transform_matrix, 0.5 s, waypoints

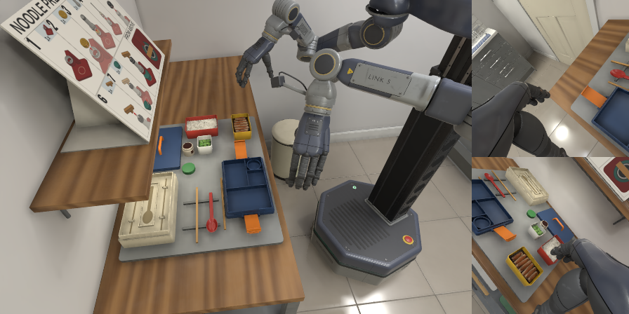R 465 -355 1014, 0 0 -100, 100 0 0, 96, tips 15 -12 123, 21 106 124, 4 106 125, -13 107 122, -28 104 102. L 584 64 1022, 3 -8 -100, -67 -74 4, 96, tips 15 12 123, 21 -106 124, 4 -106 125, -13 -107 122, -28 -104 102. Base. Camera 900 427 1534, -27 -64 -72, -90 44 -5
right matrix: 0.000 1.000 -0.002 0.465 1.000 0.000 0.004 -0.355 0.004 -0.002 -1.000 1.014; gripper: 0.096; thumb: 0.015 -0.012 0.123; index: 0.021 0.106 0.124; middle: 0.004 0.106 0.125; ring: -0.013 0.107 0.122; little: -0.028 0.104 0.102
left matrix: 0.742 -0.670 0.027 0.584 -0.667 -0.741 -0.076 0.064 0.071 0.038 -0.997 1.022; gripper: 0.096; thumb: 0.015 0.012 0.123; index: 0.021 -0.106 0.124; middle: 0.004 -0.106 0.125; ring: -0.013 -0.107 0.122; little: -0.028 -0.104 0.102
base: 0.000 0.000 0.000

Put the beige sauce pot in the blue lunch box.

right matrix: 0.000 1.000 -0.001 0.465 1.000 0.000 0.002 -0.356 0.002 -0.001 -1.000 1.014
left matrix: 0.420 -0.907 -0.003 0.568 -0.907 -0.420 -0.002 0.066 0.000 0.004 -1.000 0.918
